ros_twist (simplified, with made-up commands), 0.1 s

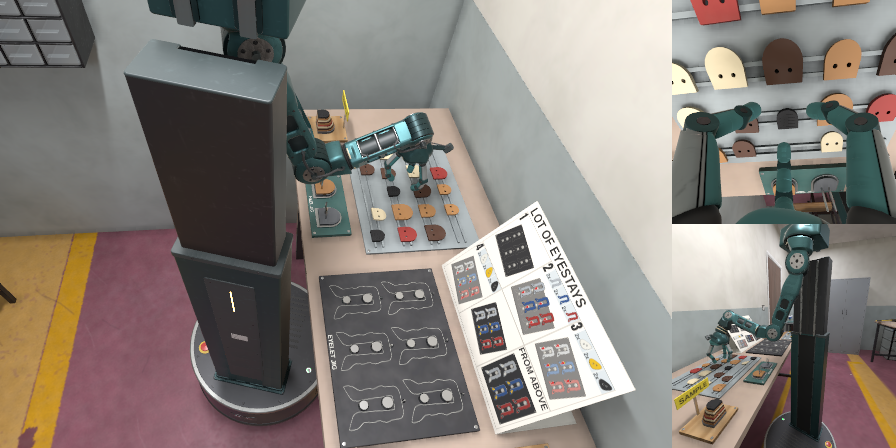R 292 -361 66, 0 1 -100, -96 28 1, 61, tips 0 -39 152, 33 19 152, -34 19 153. Base. Camera -618 -240 979, 60 4 -80, 19 -98 10

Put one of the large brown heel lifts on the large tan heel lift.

twist: {linear: {x: 0.041, y: -0.145, z: -0.069}, angular: {x: 0.00, y: 0.00, z: 0.00}}
gripper: {position: 0.061}
thumb: {thumb_x: 0.000, thumb_y: 0.000, thumb_z: 0.000}
index: {index_x: 0.000, index_y: 0.000, index_z: 0.000}
middle: {middle_x: 0.000, middle_y: 0.000, middle_z: 0.000}
cmd_vel: {linear: {x: 0.000, y: 0.000}, angular: {z: 0.00}}
